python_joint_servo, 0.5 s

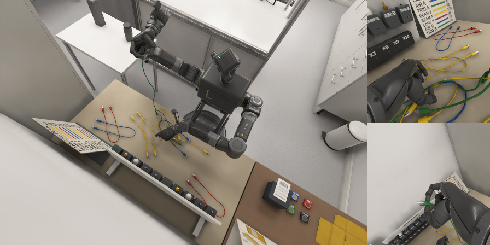R joints 149 62 -61 96 -96 96 -74, 412 -310 565, 66 65 -37, 70 -71 0, 2, tips 18 33 107, 25 56 109, 6 45 63, -10 43 55, -22 42 51. L joints 103 6 -96 97 -121 51 -91, 460 -197 34, -18 -40 -90, -92 40 0, 21, tips 17 -22 106, 17 -72 108, 6 -44 74, -10 -40 66, -22 -39 59. Torso joints 173. Base. Camera 820 72 1105, -42 -16 -89, -51 85 9
right.servo_j([2.600, 1.077, -1.064, 1.684, -1.667, 1.675, -1.283])
right.gripper.move(0.002)
right.move_thumb(0.018, 0.033, 0.107)
right.move_index(0.025, 0.056, 0.109)
right.move_middle(0.006, 0.045, 0.063)
right.move_ring(-0.010, 0.043, 0.055)
right.move_little(-0.022, 0.042, 0.051)
left.servo_j([1.794, 0.104, -1.678, 1.696, -2.107, 0.891, -1.580])
left.gripper.move(0.021)
left.move_thumb(0.017, -0.022, 0.106)
left.move_index(0.017, -0.072, 0.108)
left.move_middle(0.006, -0.044, 0.074)
left.move_ring(-0.010, -0.040, 0.066)
left.move_little(-0.022, -0.039, 0.059)
torso.move(0.173)
base.move(0.000, 0.000, 0.000)

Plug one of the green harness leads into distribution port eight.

right.servo_j([2.600, 1.076, -1.064, 1.684, -1.667, 1.676, -1.282])
right.gripper.move(0.000)
right.move_thumb(0.022, 0.044, 0.101)
right.move_index(0.021, 0.045, 0.102)
right.move_ring(-0.010, 0.043, 0.056)
left.servo_j([1.725, 0.040, -1.714, 1.666, -2.235, 0.895, -1.482])
left.move_ring(-0.010, -0.040, 0.065)
